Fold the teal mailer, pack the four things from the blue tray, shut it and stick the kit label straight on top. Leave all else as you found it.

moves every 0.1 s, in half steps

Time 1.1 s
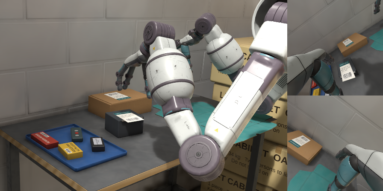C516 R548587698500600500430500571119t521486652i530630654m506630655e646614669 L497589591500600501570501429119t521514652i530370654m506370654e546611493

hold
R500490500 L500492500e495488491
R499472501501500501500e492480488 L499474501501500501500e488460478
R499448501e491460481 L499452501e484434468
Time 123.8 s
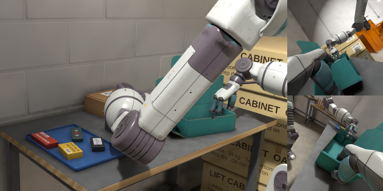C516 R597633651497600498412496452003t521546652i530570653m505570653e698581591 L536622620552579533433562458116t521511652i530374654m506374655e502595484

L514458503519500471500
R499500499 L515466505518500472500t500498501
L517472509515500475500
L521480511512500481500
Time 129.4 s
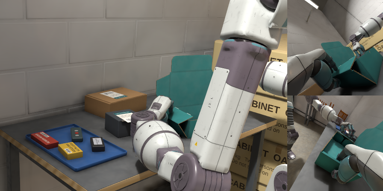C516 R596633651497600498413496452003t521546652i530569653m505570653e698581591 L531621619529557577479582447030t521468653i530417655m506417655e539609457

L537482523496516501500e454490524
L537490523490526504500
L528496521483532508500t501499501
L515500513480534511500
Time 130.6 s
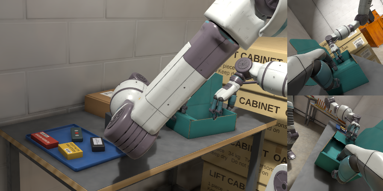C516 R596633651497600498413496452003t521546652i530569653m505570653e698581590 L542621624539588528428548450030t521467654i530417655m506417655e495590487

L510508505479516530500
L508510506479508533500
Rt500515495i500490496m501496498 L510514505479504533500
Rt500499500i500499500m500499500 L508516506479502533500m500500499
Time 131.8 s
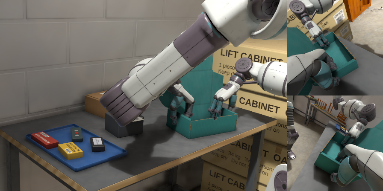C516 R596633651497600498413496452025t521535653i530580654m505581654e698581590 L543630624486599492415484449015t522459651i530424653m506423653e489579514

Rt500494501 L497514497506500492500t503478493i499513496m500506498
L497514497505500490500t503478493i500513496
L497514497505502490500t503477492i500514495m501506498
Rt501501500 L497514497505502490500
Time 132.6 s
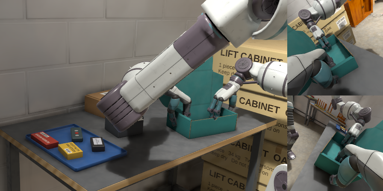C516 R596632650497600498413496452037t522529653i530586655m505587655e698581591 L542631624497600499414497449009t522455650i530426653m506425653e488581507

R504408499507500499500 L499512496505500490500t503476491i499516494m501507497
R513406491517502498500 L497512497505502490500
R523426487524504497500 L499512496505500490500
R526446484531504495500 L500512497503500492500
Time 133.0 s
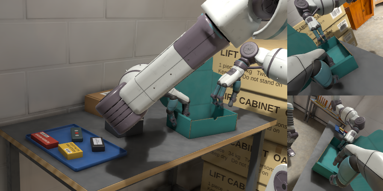C516 R599614650499600509412503453037t522529653i530586655m505587655e706577592 L542631624503600502414504449008t522454650i529426653m506425653e488581504

R527466483533504494500 L499512499503500492500
R529478481533504494500 L497512497506500492500
R529482481534504496500 L497512497506500492500
R529486481534504496500 L497512497505500490500
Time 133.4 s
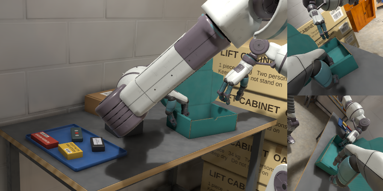C516 R605608647503594533411518458037t522529653i530586655m505587655e718576587 L542631623508600506415510449007t521452650i529425653m506424653e488582501

R520488487527504497500 L497510497505500490500t503480492i500518493m500509496
R510494493514502498500 L497510497505500490500
L499510499504500493500
L499510499
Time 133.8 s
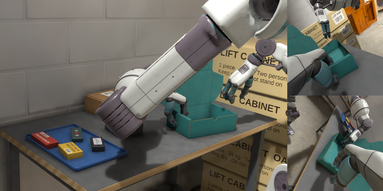C516 R608606645505589545410524463037t522529653i530586655m505587655e723575584 L541631623514599508415516449006t521452649i529425654m506424653e489583499

hold
hold
Ri500501500
Rt519507500i501513501m500506502
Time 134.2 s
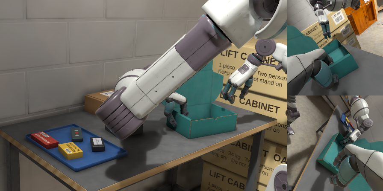C516 R608606645505589545411524462037t522529653i530587655m505587655e723575584 L541631623514599509415516449006t521451649i529425654m506424653e489583499

Rt549529491i503544496m500529505 Lt503482494
Rt562554473i505567483m500570495
Rt546572453i507572467m501588475
Rt505575444i505545473m501564474
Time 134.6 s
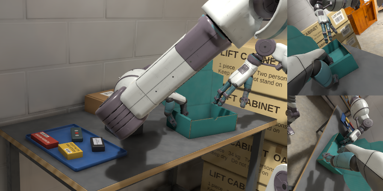C516 R608606645505589545411524462054t591590620i536662634m506667645e723575584 L541631623514599509415516449006t521451649i529425654m506424654e489583499

Ri502519485m501529481
Rt487521484i501507493m500512489
Rt493504499i500494504m500502497
Rt502497502i498467515m500479511
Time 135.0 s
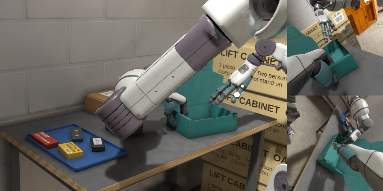C516 R608606645505589545411524462031t577625593i537669627m506684632e723575584 L541631623514599509415516449006t521451650i529425654m506424654e489583499

Rt504495504i496440512m501445517
Rt505494504i497443501m501432505
Rt505494504i498461490m501446494
Rm500473491
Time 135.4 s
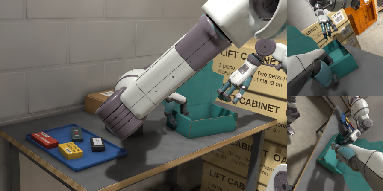C516 R608606645505589545411524462000t582619598i533604631m507611640e723575584 L541631623514599509415516449006t521451650i529425654m506424654e489583499

Rm500490495 Li500519492m501510495
Rm500497498
R494502497
R467506476 L503510497499500501500
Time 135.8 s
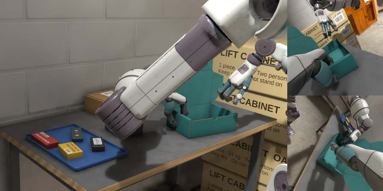C516 R607607645505589545410524463000t583618598i533600629m507605637e723575584 L541631623514599509415516449006t522451650i530425654m506424653e489583499

R434508452500498500500 L503510497497500503500
R416510439 L504510496496500504500
R412510438500498500500 L504510496497500506500
R413512439 L507510496497498506500
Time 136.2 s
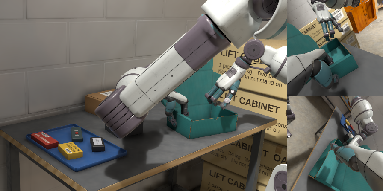C516 R590609632505589545411524461000t583618598i533600629m507605637e712581584 L542631623509599506415511449006t522451650i530425653m506424653e488582500

R413512439500496500500 L507510496497498506500
R413514442 L507510496494498505500
R413518445 L504510496494500505500
R414530452 L504512496497500506500
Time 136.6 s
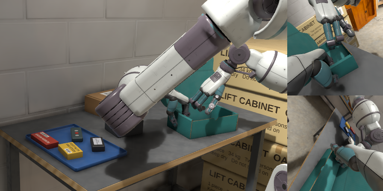C516 R573612621505589545412525460000t583618598i533600629m507605637e697587584 L542631623505600503415506447006t522452650i530426653m506425653e488582502

R421538462 L504512496497500506500
R450536478 L504512496t504482494
R482528492
R501522501
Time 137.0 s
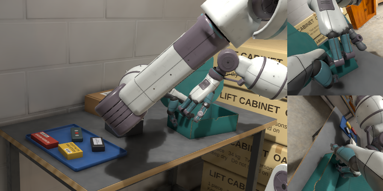C516 R564619617505589545412525460000t583618598i533600629m507605637e688590582 L542631623503600502415503447005t522452650i530427653m506425653e488582503

R503520503
R503522503i501501501
R504526504
R505530506 Lt505480493i499518493m500510496
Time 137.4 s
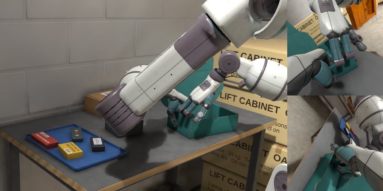C516 R564620617502590544411521460000t583618598i532598628m507604637e689591581 L542631622502600502415503447003t522451650i530428652m506427652e488581503

R507532507i501503503
R507532507i502504504m500501501
hold
Ri503505505
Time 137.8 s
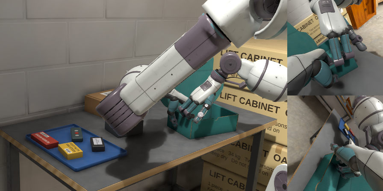C516 R564620617499591542411518459000t583618598i532598628m507604637e690591580 L542631622502600502415503447003t521451650i529428653m506427652e488582503

Rm500502501
Ri503506505
Rm500502501
Ri504506505
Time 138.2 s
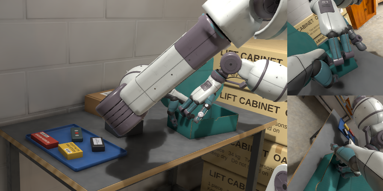C516 R564620617499591542411518459000t583618598i532599629m507605638e690591580 L542631622502600502415503447003t521452650i529429653m506427652e488582503

R505532506i504506505 Lt505483494i500515494m500507497
R508536506508500488500i504507505 Lt504490497i501510496m500505498
R511542503 Lt504495499i501507498m500503499
R511546503 L503508497t503498500i501505498m500502499
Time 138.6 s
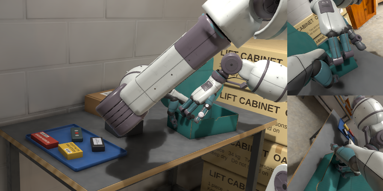C516 R564621617498591541410517459000t583618598i532600630m507606638e691591580 L542632622502600502415503447005t522453651i530428653m506427653e488582503

R508546503m500499500 Lt502499500i500504499
R508546503i505506504 Lt502499500i500502500m500501500
R506548503m500499499e489508494
Ri505504504 Lt502498500m500500501
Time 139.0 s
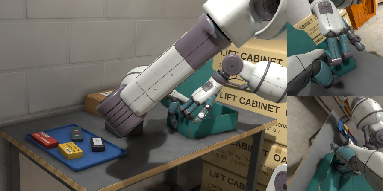C516 R564621617497592540410514459000t583618598i532603630m507605638e692592579 L543632622502600502415503447007t522456652i530429653m506427653e488582502

R508540503
R511524503i505501504 Lt500497500
R511506500i505500504
R509488497i505498503
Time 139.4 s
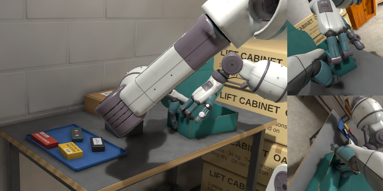C516 R565620617500591541410518460000t583618598i534604633m507605637e691592579 L543632622503600502415503447007t522455653i530429653m505427654e488582502

R513472499 Lm500501500
R531454515i503498500
R543450526i498498497
R533472518i496498496 Lt500497499
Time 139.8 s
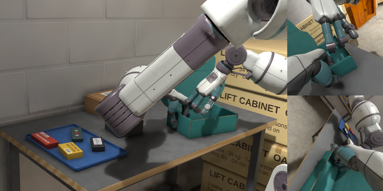C516 R571611620503589545411523460000t583618598i536601632m507605637e694588584 L542632622503600503415504447007t522455653i530429653m505427654e488582502

hold
hold
hold
hold
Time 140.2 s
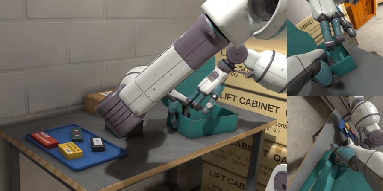C516 R572611620504589545412524460000t583618598i533601630m507605637e695587585 L543632622503600503415504447007t522455653i530429653m505427654e488582502

hold
R503508497 L503506497
R502510496 L503508497
L502508496
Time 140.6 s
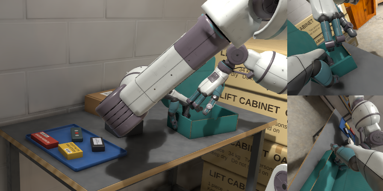C516 R572611620504589545412524460000t583618598i533601630m507605637e695588584 L543632622503600502415504447007t522455653i530429653m505427654e488582502

Li500502500
hold
Lt500497499m500501500
R497502500 L497506500t501491497i499505498m501502499
R489502500500504500500 L489504502500504500500t502481493i499511496m501505498
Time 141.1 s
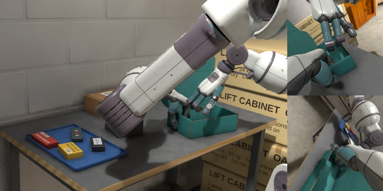C516 R572611620504589545412524460000t583618598i533601630m507605637e695588584 L543633622503600502415504447005t522454652i530429654m506427654e488582502

R477502499500508500500 L477504505500506500500t503474490i499516494m501508497
R470504498499510499500 L470504506500508500500
R469502499500508500500 L470504506499510501500t503476490i499517493m500508497
R470502498500508500500 L474504508499510501500
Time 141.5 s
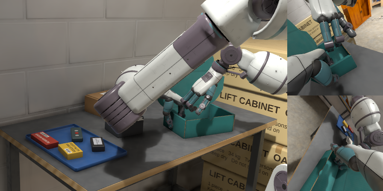C516 R566611620507589544409524466000t583618598i533601630m507605637e689589584 L537633623503600502412503453003t522452652i529429654m506428654e487580504

R479502498500506500500 L481504506
L490504504500502500500
hold
hold
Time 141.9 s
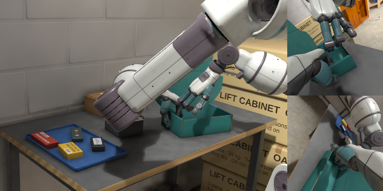C516 R564611619508589544409524467000t583618598i533601630m507605637e686589584 L535633624503600502411504454003t522452652i529429654m506428654e486580505

hold
hold
hold
R499500501
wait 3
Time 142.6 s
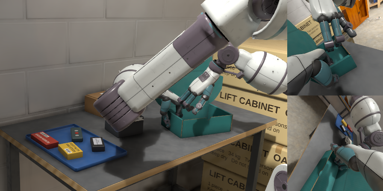C516 R564611620508589544409524467000t583618598i533601630m507605637e686589584 L535633624503600502411504454003t522452652i529429654m506428654e486580505

R533480521 Lt502487496i501510497m500504499
R565460540 Lt500499500i500501500m500501500
R586450554500498500500e567470516 Lt500501500i500499500m500499500
R586454554499498501500
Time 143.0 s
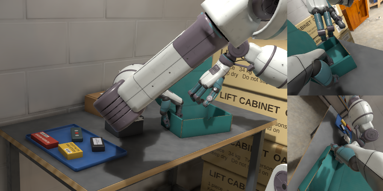C516 R577604627507589544409524466000t583618598i533601630m507605637e694586587 L535633624503600502411504454007t522454652i529427654m506427654e486580505

R583454557496500504500 Lt500500499i500499500m500499500
R580454559493502510500 Li500499500m500499500
R574454562488504517500 Lt500504500i499495500m500495500
R566456562482504522500 Lt500511501i500490500m500490500
